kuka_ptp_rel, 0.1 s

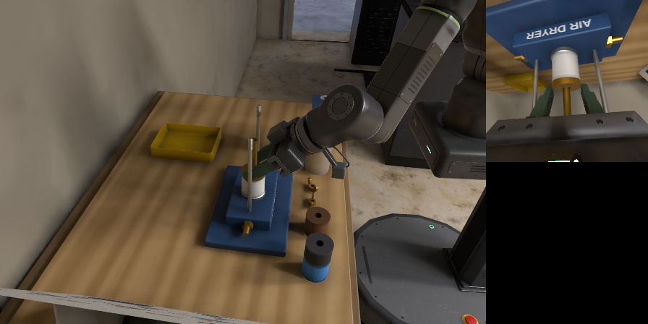R joints -41 49 94 -84 37 125, 616 302 932, 71 -16 -68, 22 98 0, 47. Torso joints 464. Base. Camera 592 883 1408, 6 -78 -62, -100 -8 0

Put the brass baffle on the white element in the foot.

GRIP(63.6)
